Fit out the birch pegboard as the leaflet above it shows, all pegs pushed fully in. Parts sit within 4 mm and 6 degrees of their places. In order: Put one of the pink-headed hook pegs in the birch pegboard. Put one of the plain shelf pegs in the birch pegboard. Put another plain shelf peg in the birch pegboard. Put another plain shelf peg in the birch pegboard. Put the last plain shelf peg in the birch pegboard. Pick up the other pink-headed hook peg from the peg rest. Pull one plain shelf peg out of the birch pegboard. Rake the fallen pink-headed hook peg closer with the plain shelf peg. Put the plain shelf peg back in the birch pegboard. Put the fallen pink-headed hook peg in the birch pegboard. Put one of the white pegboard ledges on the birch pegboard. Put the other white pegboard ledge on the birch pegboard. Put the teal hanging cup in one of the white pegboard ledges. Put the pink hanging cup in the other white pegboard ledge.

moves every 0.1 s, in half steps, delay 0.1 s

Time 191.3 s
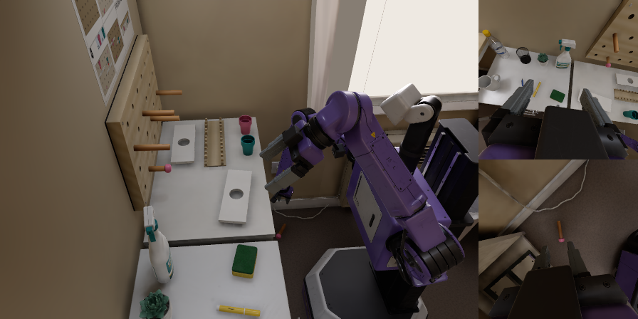C543 R554861560511597522589500455037e566726556 L513640386429570496494500600094e597660349

R500552500e501552501 L500552500e500554503
R500556500e500556500 L500556500e500556500
R500554500e501556501 L500554500e500554500
R500554500e500554500 L500554500e500554500
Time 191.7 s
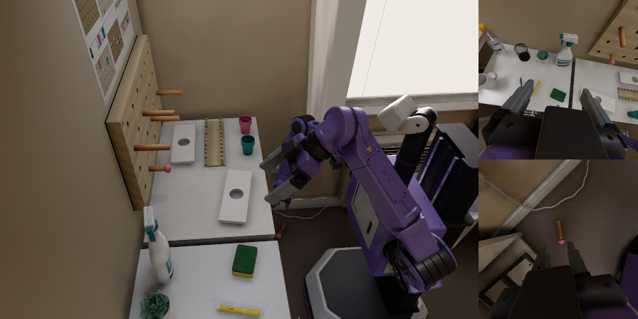C543 R554870560511597522589500455037e567735556 L513649386429571496494500600094e597669349

R500550500e501552501 L501552499e499554501
R500554500e500554500 L500554500e500556500
R500556500e500556500 L500556500e500556500
R500556500e500556500 L500554500e500554500
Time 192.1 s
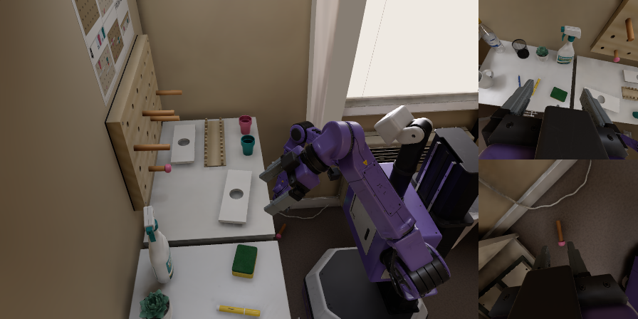C543 R554879560511597522589500455037e567744556 L513658386429571496494500600094e597678349

R500554500e500554500 L500554500e500554500
R500554500e500554500 L501554499e500554500
R500554500e500554500 L500554500e500554500
R500554500e500554500 L500554500e500554500
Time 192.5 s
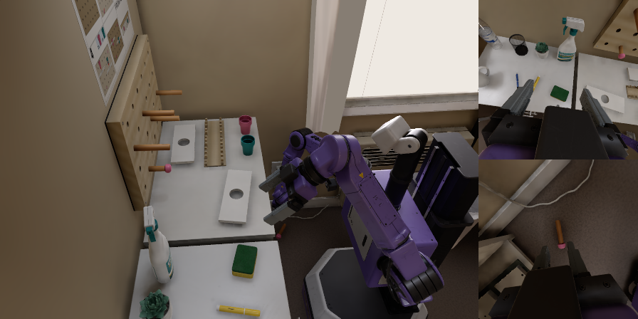C543 R554888560511597522589500455037e567753556 L513667386429570496494500600094e597687349

R500552500e500552500 L500552500e500552500
R500550500e500550500 L500550500e501552501
R500550500e500550500 L500552500e500552500
R500550500e500550500 L500552500e500552500
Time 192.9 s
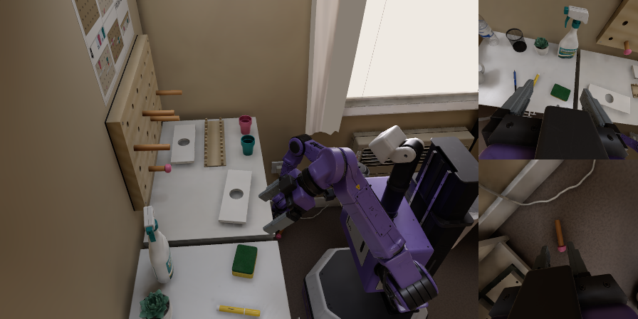C543 R554897560511597522589500455037e567762556 L513676386429570496494500600094e597696349

R500552500e500552500 L500552500e500552500
R500552500e501552501 L500550500e500552500
R500550500e501552501 L501550499e500552500
R500550500e501550501 L500550500e500552503
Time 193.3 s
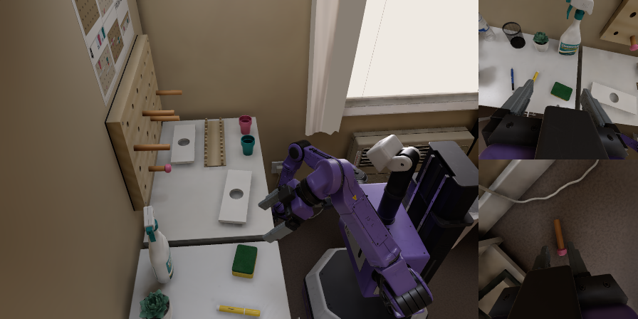C543 R554905560511597522589500455037e567771556 L513685386429570496494500600094e597705349

R500546500e503546503 L500546500e499552507
R500540500e504540504 L500540500e497548511
R500532500e503532503 L500530500e497538508
R500522500e501524501 L500522500e499526504
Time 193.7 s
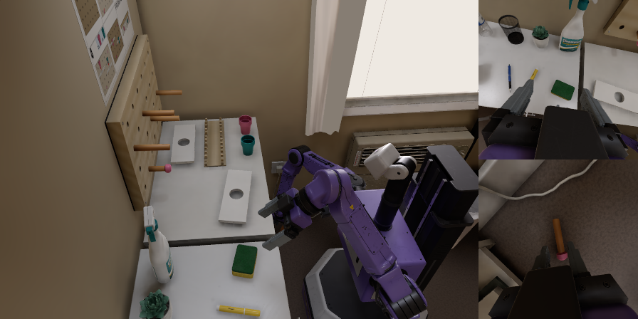C543 R554913560511597522589500455037e567779557 L513692386429571496494500600094e597713350

R500514500 L500514500e500514500
hold
hold
hold
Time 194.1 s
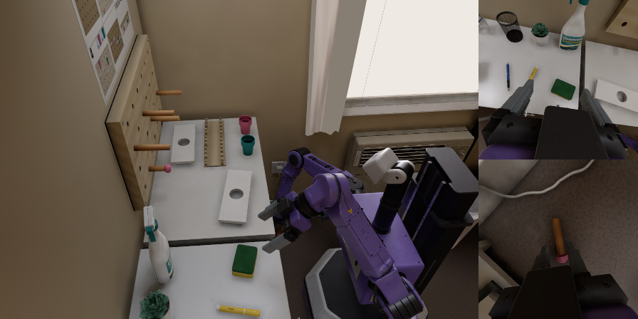C543 R554916560511597522589500455037e567781557 L513695386429571496494500600094e597716350

hold
R500508500506502497500
R501516501511502494500
R503530503520502492500
R504540504523502489500
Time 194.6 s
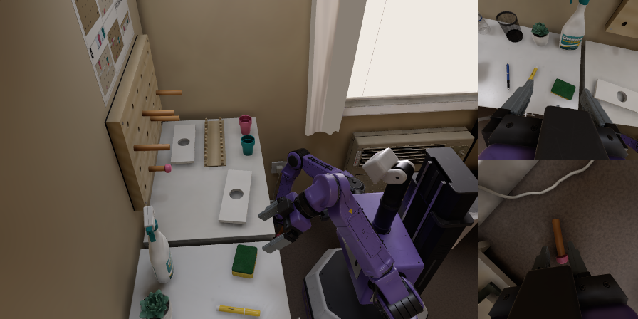C543 R554917560513596524589500454037e566783555 L513695386429570496494500600094e597716350

R503550503520500492500
R501554501511500494500
R501550499
R501540499
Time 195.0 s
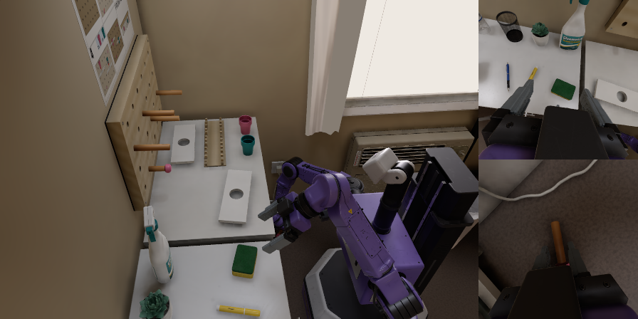C543 R555926561518592535589500454037e559794547 L513695386429571496494500600094e597717350

R500524497
hold
hold
hold
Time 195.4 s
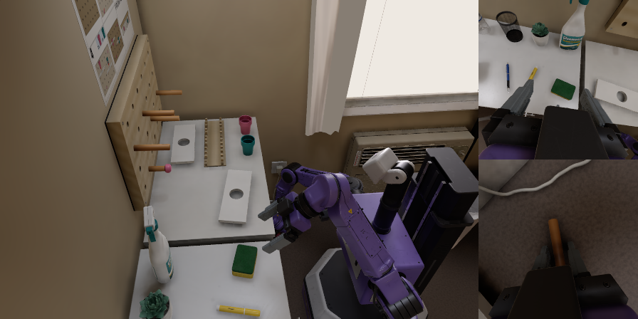C543 R555930560518592535589500454037e559796546 L513695386429571496494500600094e597717350

R499502501
R499504501500500500463
hold
R499502501
hold
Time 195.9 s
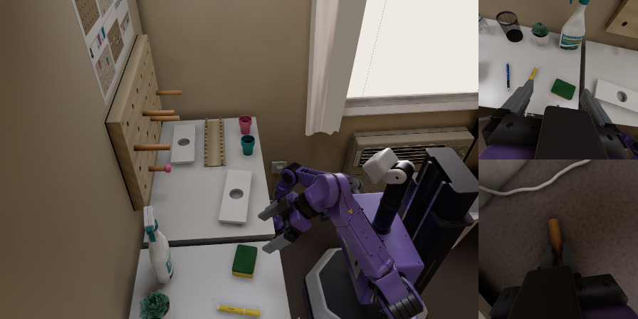C543 R555930560518592535589500454018e559797546 L513695386429571496494500600094e597717350

hold
hold
R500500500 L500498500
R500496500 L500494500
R500488500e499488499 L500486500e500488500
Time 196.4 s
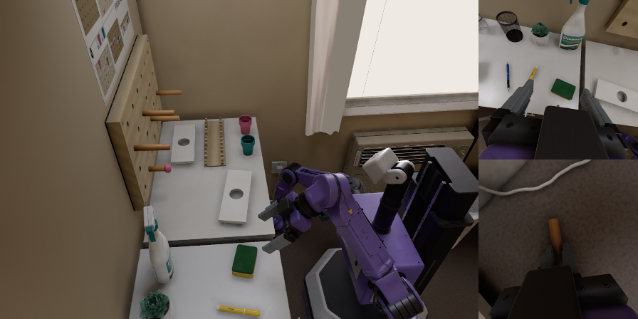C543 R554930561518592535589500454018e559797546 L513695386429571496494500600094e597717350

R500478500e499478499 L501478499e500478497
R500468500e500470497 L501470499e501468496
R500462500e500462497 L501462499e500460497
R500454500e500454500 L500454500e501452499
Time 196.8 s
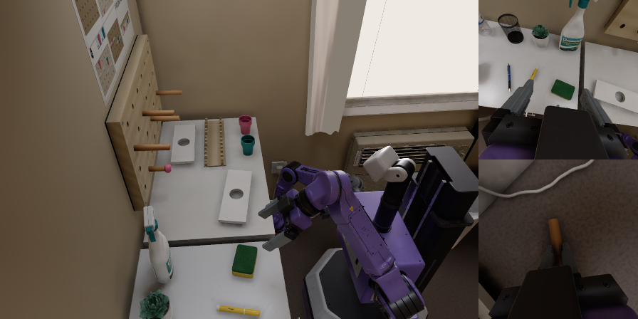C543 R554927561518592535589500454018e559794546 L513692386429571496494500600094e597714350

R500446500e500446500 L500446500e499446501
R500438500e500440503 L500440500e500442506
R500434500e500436503 L500434500e498442510
R500436500e500438503 L500436500e500442508
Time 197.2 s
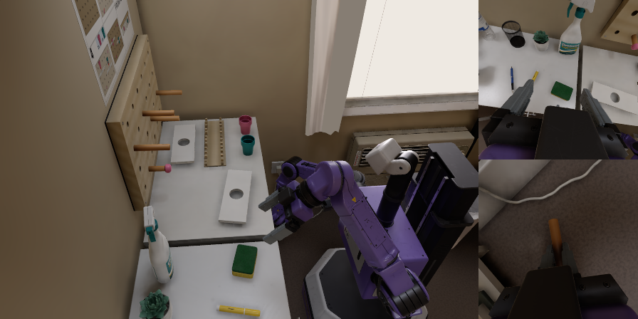C543 R554919561518592535589500454018e559785546 L513684386429571496494500600094e597705351

R500438500e500440503 L500438500e500444506
R500444500e500444500 L500444500e499446501
R500444500e500446500 L500446500e500446500
R500448500e499450499 L500448500e500448497
